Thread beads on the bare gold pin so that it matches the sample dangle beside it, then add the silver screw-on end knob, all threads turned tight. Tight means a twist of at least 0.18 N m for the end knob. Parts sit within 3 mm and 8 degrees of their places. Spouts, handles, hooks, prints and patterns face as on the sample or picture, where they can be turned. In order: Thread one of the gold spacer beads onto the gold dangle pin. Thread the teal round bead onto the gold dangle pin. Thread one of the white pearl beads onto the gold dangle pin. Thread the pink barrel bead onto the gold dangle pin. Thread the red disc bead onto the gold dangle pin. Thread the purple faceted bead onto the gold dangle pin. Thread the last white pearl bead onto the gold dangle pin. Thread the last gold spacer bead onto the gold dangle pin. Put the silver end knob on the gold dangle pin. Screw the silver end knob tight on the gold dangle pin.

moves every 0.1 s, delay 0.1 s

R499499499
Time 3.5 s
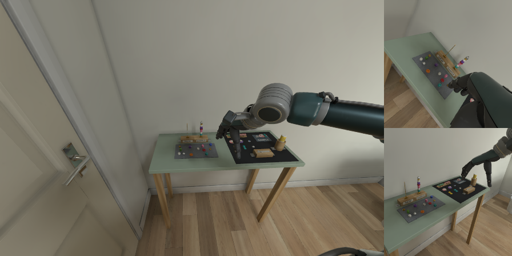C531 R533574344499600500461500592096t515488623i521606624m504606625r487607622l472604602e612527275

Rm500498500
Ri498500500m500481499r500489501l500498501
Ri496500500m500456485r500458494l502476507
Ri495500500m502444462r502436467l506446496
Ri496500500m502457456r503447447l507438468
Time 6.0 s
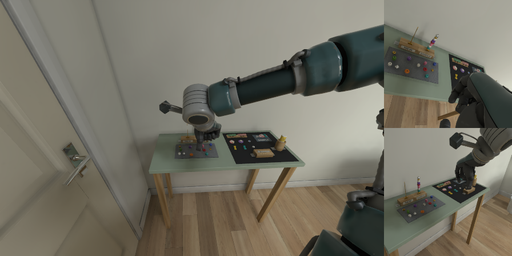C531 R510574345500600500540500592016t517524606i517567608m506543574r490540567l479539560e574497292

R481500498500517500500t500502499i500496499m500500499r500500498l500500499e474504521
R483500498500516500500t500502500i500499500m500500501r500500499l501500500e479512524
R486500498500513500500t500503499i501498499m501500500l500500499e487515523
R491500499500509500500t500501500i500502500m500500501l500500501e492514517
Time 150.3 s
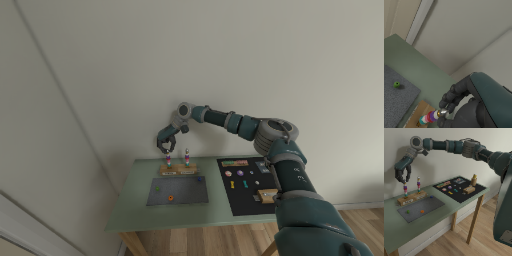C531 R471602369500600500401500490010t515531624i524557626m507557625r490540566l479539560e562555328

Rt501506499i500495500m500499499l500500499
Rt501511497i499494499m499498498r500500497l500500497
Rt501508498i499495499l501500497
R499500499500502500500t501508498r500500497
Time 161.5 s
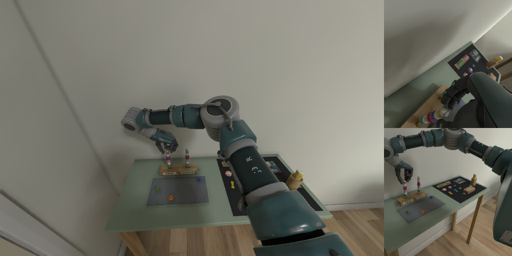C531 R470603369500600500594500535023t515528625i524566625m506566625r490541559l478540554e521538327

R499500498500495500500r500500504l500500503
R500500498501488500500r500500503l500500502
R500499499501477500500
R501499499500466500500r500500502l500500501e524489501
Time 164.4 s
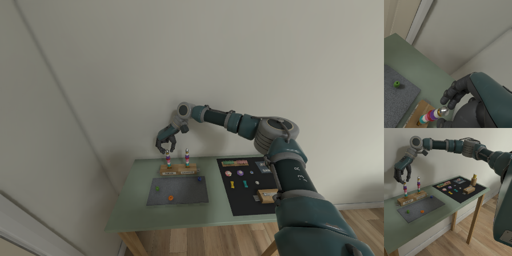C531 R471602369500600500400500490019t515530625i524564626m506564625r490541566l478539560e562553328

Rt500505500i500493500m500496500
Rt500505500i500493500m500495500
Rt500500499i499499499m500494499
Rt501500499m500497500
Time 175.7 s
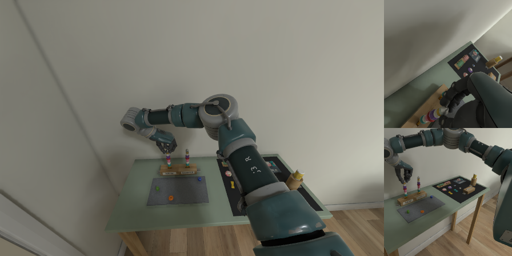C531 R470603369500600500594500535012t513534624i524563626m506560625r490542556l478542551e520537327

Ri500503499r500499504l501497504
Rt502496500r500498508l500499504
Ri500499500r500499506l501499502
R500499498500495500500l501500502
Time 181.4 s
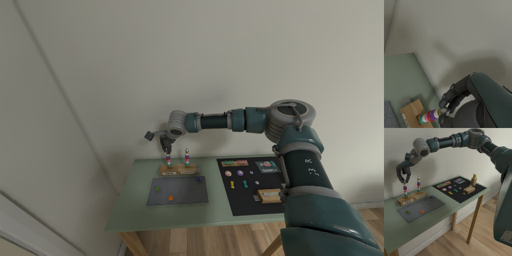C531 R471603368500600500451500587007t515535624i524558626m506557625r490542556l478541551e563539326

R498499498500548500500
R498499499500548500500e457495505
R499499498500548500500i498492497
R499499498500549499500e452497501
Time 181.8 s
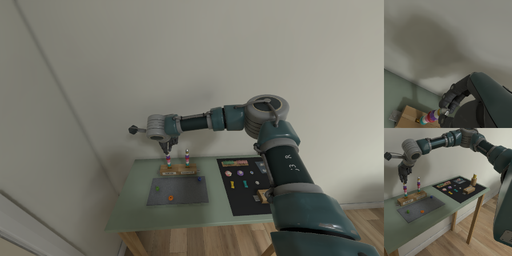C531 R470603368499600500517500599007t515535624i524558626m506557625r490543556l478541551e547537328

R499500498500548499500
R498499498500546499500e458505498
R499500498499543500500e462507497
R499500498500533500500
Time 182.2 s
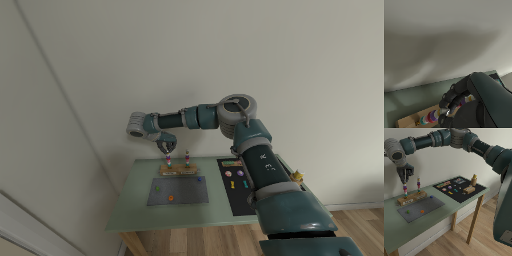C531 R470603369500600501576500566007t515535624i524557626m506557625r490543556l478541551e530538328

R499499498500521500500
R500499498500511500500
R500499499
hold
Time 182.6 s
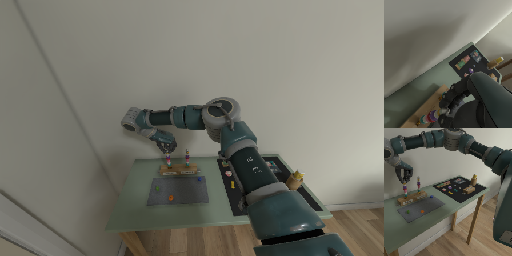C531 R470603368500600500594500535007t515535624i524557626m506557625r490543556l478541551e522540327

hold
Rt502509497i499493497m500497499
Rt501504499i499497499m500499500
Rt500499500i500501500m500501500
Rt500499500
Rt500498500i500502500m500502500
Rt500498500i500502500m500503500
Rt500496500i500505500m500505500r500500501
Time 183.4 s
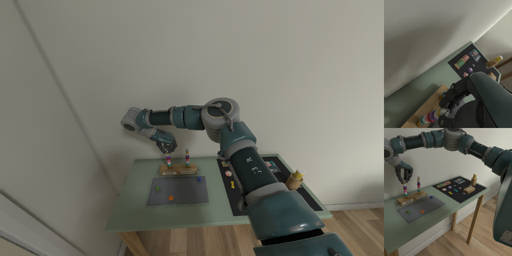C531 R470603368500600500594500535011t514533624i524559626m506559625r490543556l478541551e521540328

Rt501495500i500507500m500507500r500499502l501498503
Rm500505500r500498506l500498505
Rr500499504l500499504
Rm501501500r500499506l500499502
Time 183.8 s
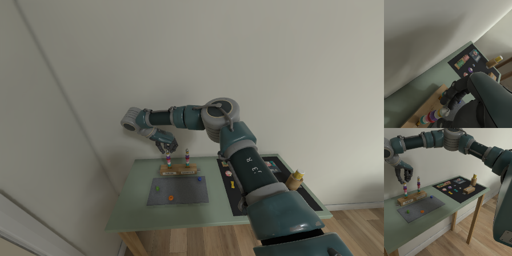C531 R470603369500600500594500535022t515528624i524566626m506565625r490542558l479540553e521540328

R500500498500496500500r500499505l500500502
R500500498500491500500
R500499499500481500500e512491500
R500499499500471500500r500500501l501500502
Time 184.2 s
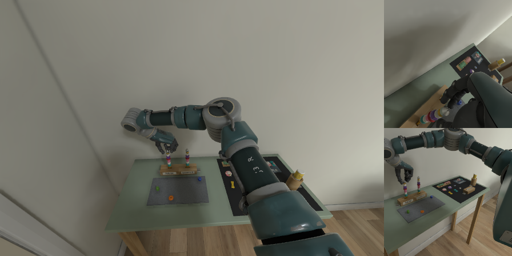C531 R470603368500600500591500541024t515528624i524567626m506566625r490540565l478539557e523539328

R499498498500463500500
R500499498500459500500
R500499499500457500500l500500501e536493500
R500500499500457500500l500500501
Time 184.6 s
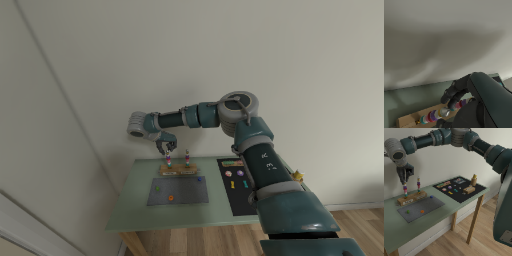C531 R470603368500600500561500579024t515528624i524567626m507566625r490540566l479539558e534535328

R499499499500460500500
R499499498500463500500e534501497
R500499499500472500500
R500499499500482500500
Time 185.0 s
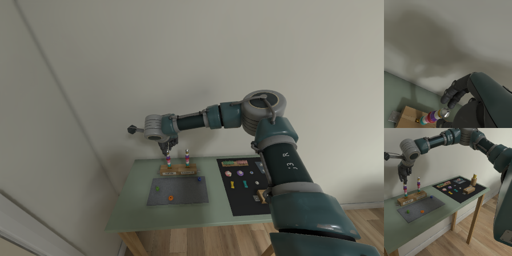C531 R470603368500600500506500600024t515528624i524567626m507566625r490540566l479539559e548534327

R499500499500491500500
hold
hold
R500499498
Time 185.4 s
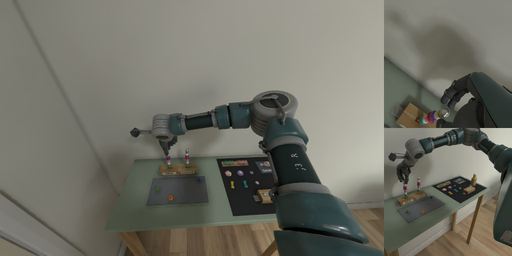C531 R470603368501600500489500599024t515528624i524567626m507566625r490540566l479539559e553535327

Rt500501500i500497499m500499500
Rt500505500i500493499m500496500
hold
Rm500496500
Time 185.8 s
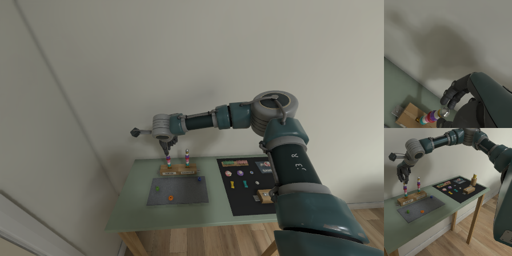C531 R470603368500600500489500599018t515530624i524563625m507564625r490540566l479539559e553535327

Rt500504500i499496500m500496500
Rt500504500m500496500
Rt500504500i500496500m500496500
Rt500499500i500501500m500498500
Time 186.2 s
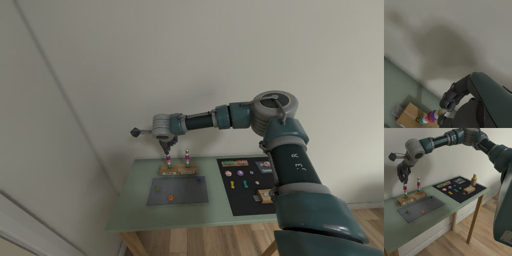C531 R470603368500600500489500599010t515534625i524558625m507560625r490540566l479539559e553535327

Rt500504498i500499499
Rt501509497i499497499m499497498r500500498l500500498
Rr500500497
R499499499500504501500t500506499i499498500m500498499l501500497
R499499499500510501500t500507498i499497499m500497499r500500497
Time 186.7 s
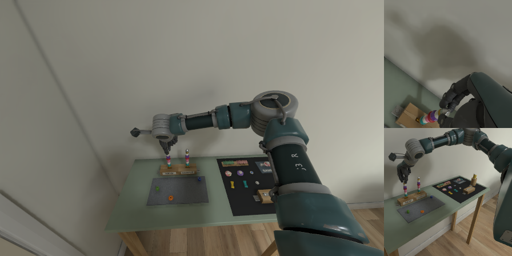C531 R470603368500600500490500599008t515535624i524558625m506560625r491540564l479539558e553535327

R499499499500519500500r500500497l501501498
R499500498500529500500t501508498i500496499m500495498l500500498e474496502
R499500498500537500500r500500497l500500498
R500499499500541499500t502509498l500500498
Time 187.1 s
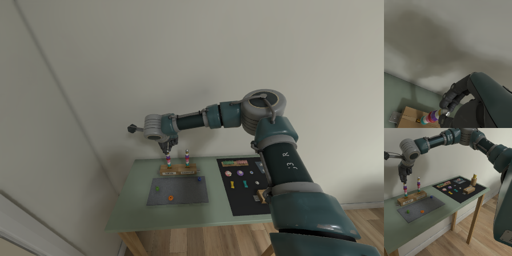C531 R470603368499600500522501598008t514535624i524557625m506560625r491540561l479540555e546534328

R500499499500543499500t502510497i499496499m499494498r499500497l500501498
R499500499500543500500t502511496i499496498r499501498l500501498e461507500
R499500498500541500500l500501498
R500500498500537499500t502510497m500494497r500501499
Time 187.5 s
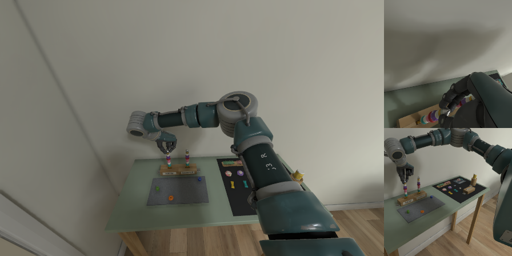C531 R470603368499600500575501566008t514536624i524557625m506560625r490540558l479541552e531536328

R500499498500528499500
R500499499500518500500r500501499l500501499
R500499499500509500500
hold
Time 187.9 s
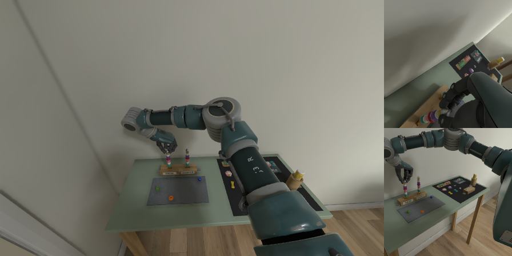C531 R470603368499600500594501535008t515535624i524557625m506560625r490541557l478541551e522539328

Rr500502499
hold
Rt502509497i499497499m500495498
Rt501504499i500499500m500498499r500499500
Rt500499500i500501500m500501500
Rt500499500i500501500m500501500
Rt500498500i500502500m500502500
Rt500498500i500502500m500502500
Rt500495500i500505500m500504500r500500501l500500501
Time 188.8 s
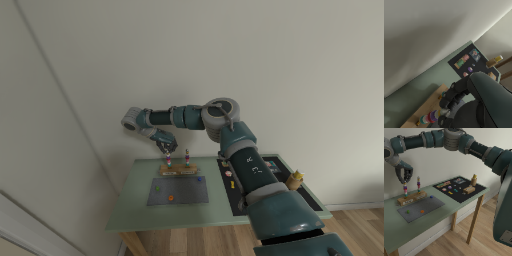C531 R470603368500600499594500535012t514533624i524559625m506562625r490542556l478542551e522540328

Rt500494500i500507500m500505500r500499504l500499501
Rl501498505
Rr500499507l500499503
Ri500502500m500501500l501498506
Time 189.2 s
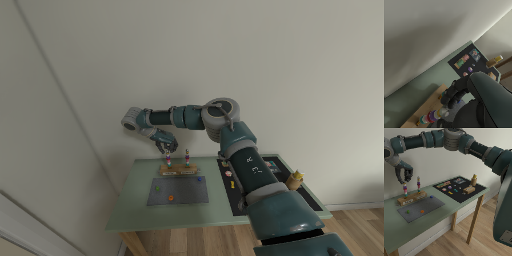C531 R470603368500600499594500535024t514527624i524566625m506566625r490541560l478540554e522540328

R499499498501497500500t501499500r500500504
R499497498501494500500r500500502l501499504
R499494498501488500500r500500502
R499491499500482500500e511488499
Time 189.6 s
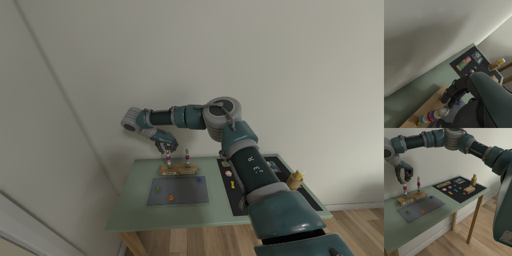C531 R470602368500600500591500540025t515527624i524567625m506567625r490541565l479539559e523539328

R499489498500478500500
R499489498500478499500
R499492498500482500500
R499495499500488500500
